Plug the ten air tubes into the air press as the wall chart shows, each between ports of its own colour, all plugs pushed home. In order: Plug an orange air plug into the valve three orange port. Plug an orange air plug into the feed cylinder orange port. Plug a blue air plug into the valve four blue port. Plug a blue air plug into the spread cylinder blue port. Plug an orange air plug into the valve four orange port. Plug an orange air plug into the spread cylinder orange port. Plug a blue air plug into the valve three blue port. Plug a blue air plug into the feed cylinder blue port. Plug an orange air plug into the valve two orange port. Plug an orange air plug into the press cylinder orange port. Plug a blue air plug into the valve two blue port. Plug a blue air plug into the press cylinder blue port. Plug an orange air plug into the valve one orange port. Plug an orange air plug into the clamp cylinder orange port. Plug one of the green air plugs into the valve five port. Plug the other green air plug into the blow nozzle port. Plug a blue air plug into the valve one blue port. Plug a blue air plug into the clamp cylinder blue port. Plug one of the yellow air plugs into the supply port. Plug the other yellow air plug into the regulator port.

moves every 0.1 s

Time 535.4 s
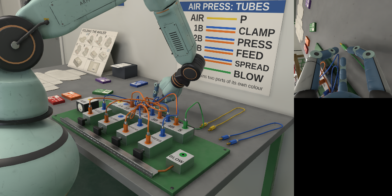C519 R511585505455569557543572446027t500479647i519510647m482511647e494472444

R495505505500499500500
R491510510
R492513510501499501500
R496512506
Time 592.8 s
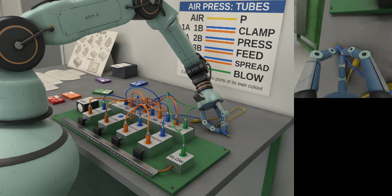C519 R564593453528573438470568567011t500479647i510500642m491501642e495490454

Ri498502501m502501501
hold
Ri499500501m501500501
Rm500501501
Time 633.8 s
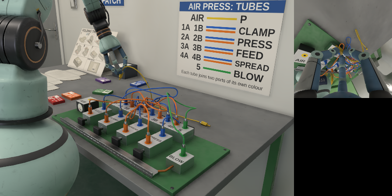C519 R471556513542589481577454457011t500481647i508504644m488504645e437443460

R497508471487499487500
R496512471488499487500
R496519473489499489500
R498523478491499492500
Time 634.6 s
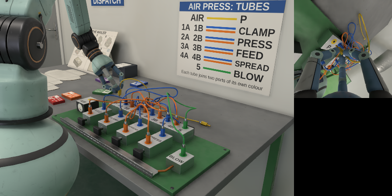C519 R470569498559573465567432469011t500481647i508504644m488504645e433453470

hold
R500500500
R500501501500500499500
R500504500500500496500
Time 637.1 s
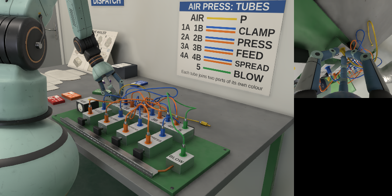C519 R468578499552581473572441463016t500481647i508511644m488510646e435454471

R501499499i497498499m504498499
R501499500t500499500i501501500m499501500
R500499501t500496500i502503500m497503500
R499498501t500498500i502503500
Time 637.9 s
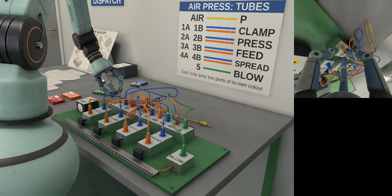C519 R466573500551582473573442463023t500479647i512513645m484512646e434451468

R490472506499499500500i506498501
R492468505495495502500i504499501
R495466503492490504500
R502469500490487504500
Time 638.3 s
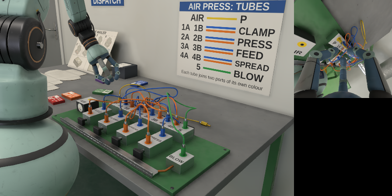C519 R463560502551582472577443473026t500479647i517511646m482511646e431444462

R509474497489487504500
R517481495489487505500
R523487493489486505500i501500500
R525491492489486505500
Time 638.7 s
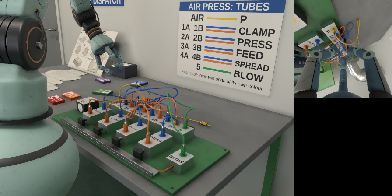C519 R470550500551581470584447500026t500479647i518511646m482511646e434440457

R524494491489487505500
R524496491490487505500
R524497492490486505500
R524497492489486505500
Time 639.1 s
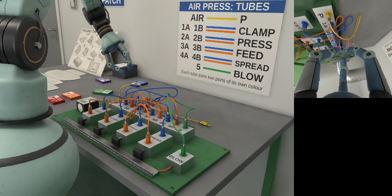C519 R480548496551580467586456525027t500479647i518511646m482511646e438439454

R523498492489487505500
R523499493490487505500
R522500493490487505500
R522500492489487506500
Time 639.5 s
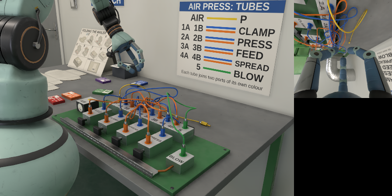C519 R491548493551578465581469549027t500479647i518511646m482511646e442439454

R522500492489486506500
R522500492490486506500
R521500493490487506500
R521500493490487505500
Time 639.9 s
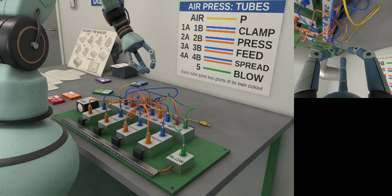C519 R500548489551578463571486569027t500479647i518511646m482511646e447440453

R522500493489487505500
R521500493489487506500
R521500492490487507500
R521500492490488506500
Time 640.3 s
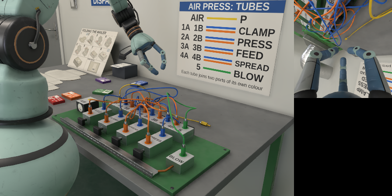C519 R510547486551576461557504582027t500479647i518511646m482511646e451441452

R521500493489487506500
R522501493489487507500
R522501492490487507500
R521502493490487506500
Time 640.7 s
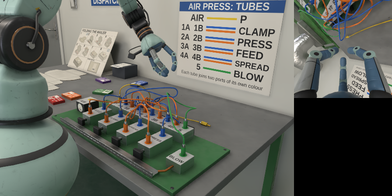C519 R520548482551575458538524590027t500479647i518511646m482511646e455443452

R521503493490488506500
R522505493489488507500
R522506492489487507500
R521507493490487507500
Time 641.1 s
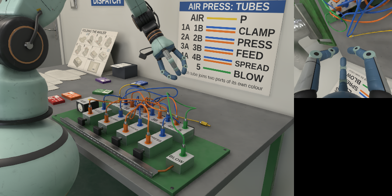C519 R529550479551574456517542589027t500479647i518511646m482511646e461446453

R521508493490488507500
R520511493489488507500
R519514493489487507500
R518517493490487507500
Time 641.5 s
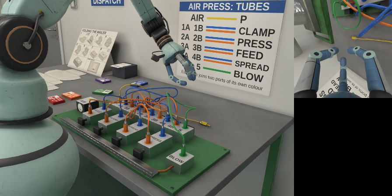C519 R538554476552572454494557582027t500479647i518511646m482511646e466451454

R517519494490488508500
R515522495490488508500
R512525496490488508500
R509527497489488508500
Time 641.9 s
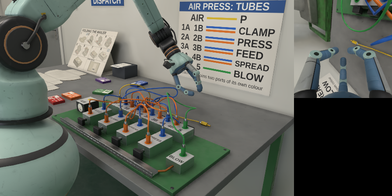C519 R545564473551571452472566569027t500479647i518511646m482511646e473459457

R506529498489488507500
R504531499490488508500
R501533499491489508500
R500531500494492505500
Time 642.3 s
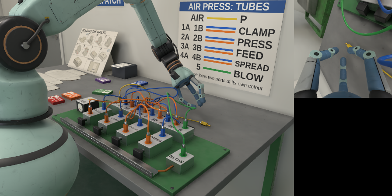C519 R547578473551570450453572552027t500479647i518511646m482511646e477469461

R500526500
R500515500
R500505500500500500500
hold
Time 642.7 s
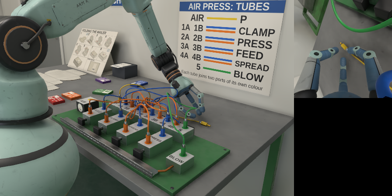C519 R547585473551569450450572548027t500479647i518511646m482511646e479474463

hold
R504505496t500501500m500499500
R507510492t500504498i495497498m505497498
R507512492t500501500i500499500m500499500
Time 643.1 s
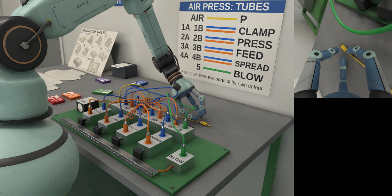C519 R549587471551569449450572549025t500480646i518511646m483510646e480476463

R504512495t500505498i494496497m506496497
R502511498t500508497i490494495m510494495
R501509499t500499501i502501501m498501501
R501508499i504502503
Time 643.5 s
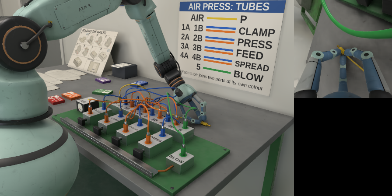C519 R550592470551569449450572548009t500486644i511506643m490506643e482479463

R501506499i507504504
R501505499i506505504m493505504
Ri507506504m492507504
Ri508508505m491508505
Rm490509505
Ri509510505m489510506
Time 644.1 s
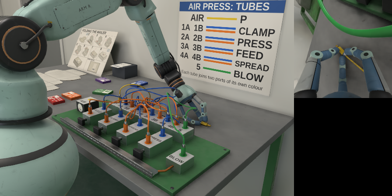C519 R550592470552569450451572549016t500480647i513505644m487505644e482480463

R502502498i510510506m489511506
R503500497i511511506m488512506
R502503497i511511505m488512505
R501507498499500500500i511510504m489511504
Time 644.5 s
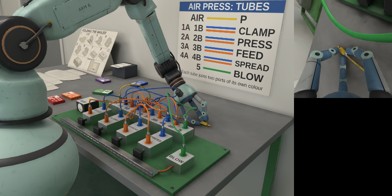C519 R550592469552569450451572549021t500480647i515508646m484508646e482479463

R501508499
Ri511511504m489512505
R502507498500500500500i511512504m488513505
Ri512513504
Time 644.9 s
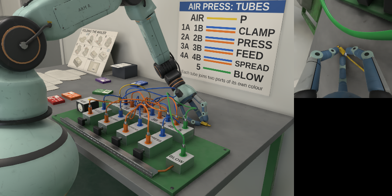C519 R550592469552569450451573548020t500480647i516507646m485507646e482480463

Rm487514505
Rt500501500i496500502m504500502
R501507498i486494494m513494494
hold
Ri490497495
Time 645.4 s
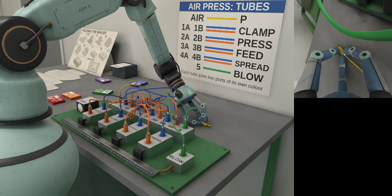C519 R550593469552569449451572548011t500481647i511502644m489502644e482480463

Ri494501498m507501498
Ri495503499m507501498
Rm507500498
hold
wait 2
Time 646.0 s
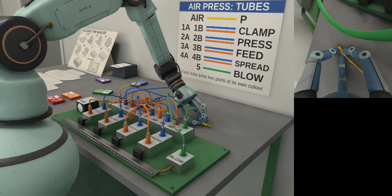C519 R551593469552569449451573548011t500481647i511502644m490501644e482481463

R501496499
R501489499
R500481500
R499478500i492498496m508498496
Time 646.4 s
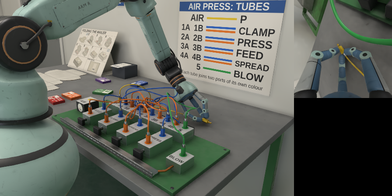C519 R551587469552569450451572548012t500481647i511505645m490502644e482477462

R500485500i490496496m509497496
Ri489495495m510497495
Ri489495494
Ri489495494m511498495
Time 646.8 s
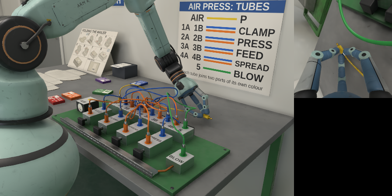C519 R551585469552569449451572548010t500481647i511503645m490500643e481474461

Ri488496494
R500498500
R500488500501501499500
R500476500502502498500
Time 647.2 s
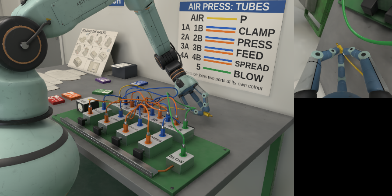C519 R551581469552569450452572549010t500481647i511502645m491499643e480472461

R499465500506504496500
R499457500509507493500
R498454501511509491500
R495455505512510491500
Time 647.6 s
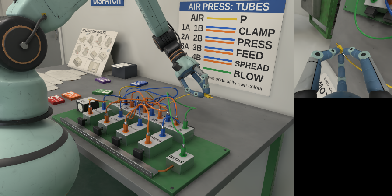C519 R550562469555570454466569564010t500481647i511502645m491499643e475459455

R487462512512510492500
R480470518512510492500
R475479523512510492500
R473486524512510492500
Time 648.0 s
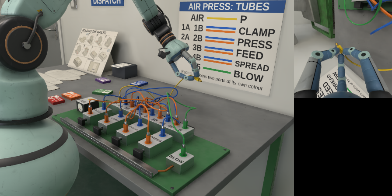C519 R541550478557571459485558580010t500481647i511502645m491499643e466449452

R473490525512510492500
R472494525513510493500
R472497525513510493500
R472498525513510493500
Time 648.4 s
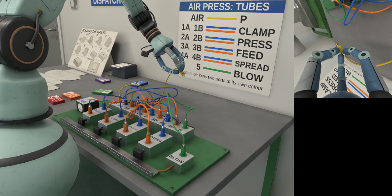C519 R528548489560572464505541591010t500481647i511502645m491499643e458446455

R473499525513509493500
R474500524513510494500
R474500524514510494500
R473500524514510494500
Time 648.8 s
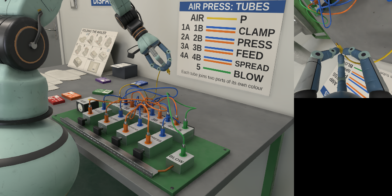C519 R517547500562572470522520595010t500481647i511502645m491499643e452446458

R472500521513510495500
R471501520514510495500
R470501519514509495500
R469500517514509495500
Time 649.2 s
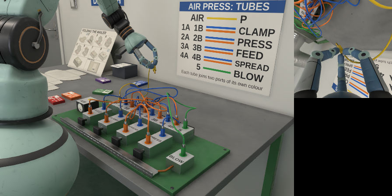C519 R503547509564573476537498593010t500481647i511502645m491499643e446446461

R467500514514510495500
R466500511514510496500
R466500508514510496500
R465499505514510496500
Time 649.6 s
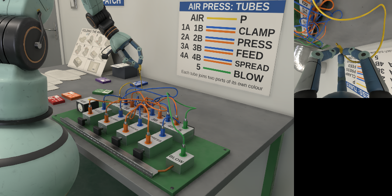C519 R488548514567572482550475583010t500481647i511502645m491499643e439445461

R463500501514510496500
R463500497515510497500
R462500492515510497500
R463500488514510498500
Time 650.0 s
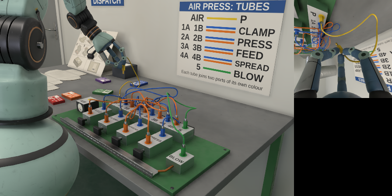C519 R471547512568572488559455567010t500481647i511502645m491499643e431441459

R462501485514510498500
R462501483515510498500
R462504481515510498500
R462508480514511498500
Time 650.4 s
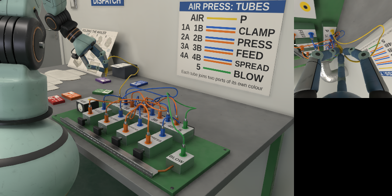C519 R454549505570572495566440545010t500481647i511502645m491499643e423437454

R461515481514511499500
R464522483514510499500
R475529487511508499500
R486532492508505500500
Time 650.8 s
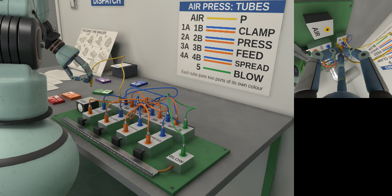C519 R441559498571571499569431524010t500481647i511502645m491499643e415440457

R494530497504503501500
R498524499
R500514499
hold
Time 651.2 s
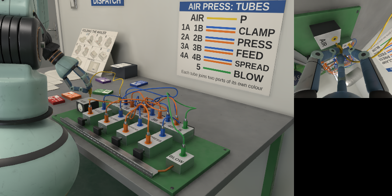C519 R440568498570571499569431521010t500481647i511502645m491499643e412446463

hold
hold
R498502503501500497500
R496504504502499494500
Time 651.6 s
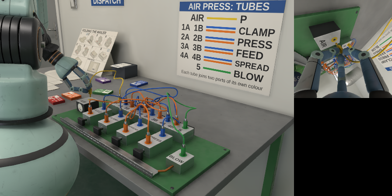C519 R440568498572569500567429521010t500481647i511502645m491499643e411447464

R497505503501499495500
R499505501500500498500
R501505499
R501505500
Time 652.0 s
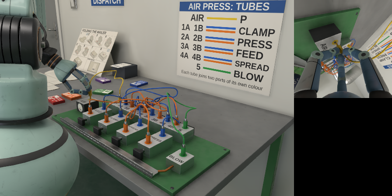C519 R439571499575567500565427521010t500481647i511502645m491499643e409450467

R500505500500500503500
R499505500500500506500
R500504500500500509500
R500503500500500510500
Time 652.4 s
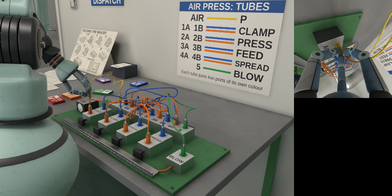C519 R439572499568574500572434521010t500481647i511502645m491500644e411448466

R500504500500500511500i488496494m511497495
R500504500500500511500m512497494
R499506500500500507500m512496494
R498509500i488495494
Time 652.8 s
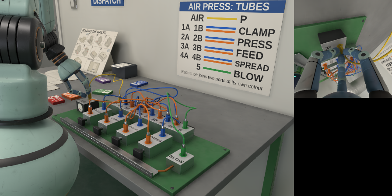C519 R438574499559581501579442521010t500481647i510503645m490501644e415445463

R498510501m512495493
R499511501i488494493m512495494
R500509500
R500508500
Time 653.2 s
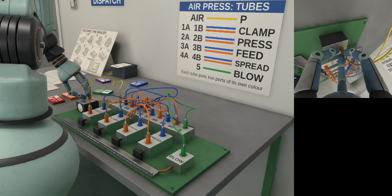C519 R438576499559581501579442521011t500481647i508505644m488501645e415446465

hold
hold
Rt500497501
Rt500496501
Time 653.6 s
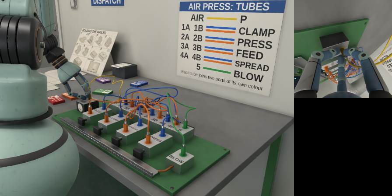C519 R438577499559581501579443521010t500483646i509504644m488500645e415447465

Rt500495501m514495493
Rt500496501i491496495m510496495
R500501500t500499501i497499499m504499499
R499500500t500499500i501501500m499501500
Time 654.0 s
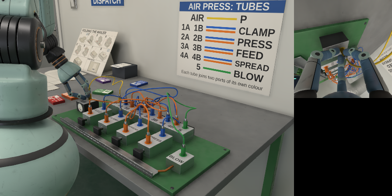C519 R438576499558581501579443521011t500482646i509503644m488500645e415447465

R499499500t500497500i503502500m497502500
Rt500495500i504503500m496503500
R499498500t500498500
R497496499
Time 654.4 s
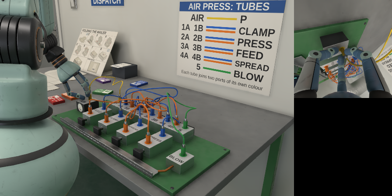C519 R437576499558581501579443521018t500479646i513506644m485502645e415447465

R495492499i504502500m496504500
R492487500i504503502m497505501
R490482500t500500501i504503502m498506501
R489478500i503503502m499505501
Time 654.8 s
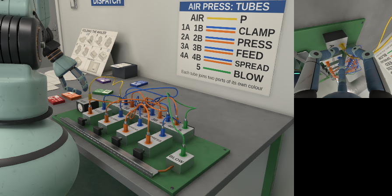C519 R434569499558581501579443521024t500479646i517509646m482508646e414443461

R490470500
R492463501
R495458501i501501500m500501500
R498455500
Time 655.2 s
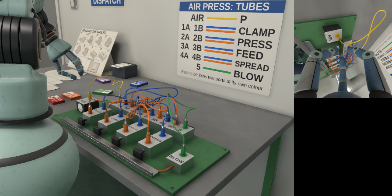C519 R430552499558581501580443521026t500479647i518510647m482510646e415434450

R500459500
R501466501
R500480501
R500494500
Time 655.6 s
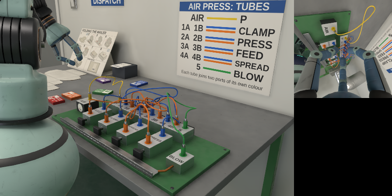C519 R430540499558582501580443521026t500479647i518511647m482510646e418429441

hold
hold
R500488501500501500500
R501478501501502499500
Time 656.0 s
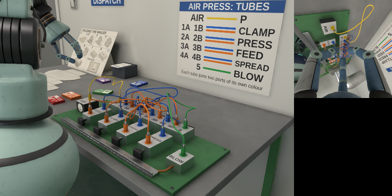C519 R431536499558581500580443520026t500479647i518511647m482510646e418428440

R505486502502507498500
R508503505502512498500
R507521505503515497500
R504535503504516496500
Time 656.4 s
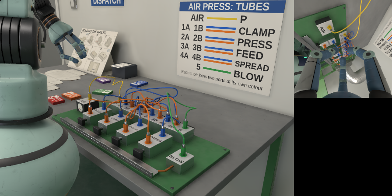C519 R434540500561579492579439502026t500479647i518511647m482510646e418430444

R501541501504516495500
R500543501504515495500
R500542501504512496500
R500538500503509497500
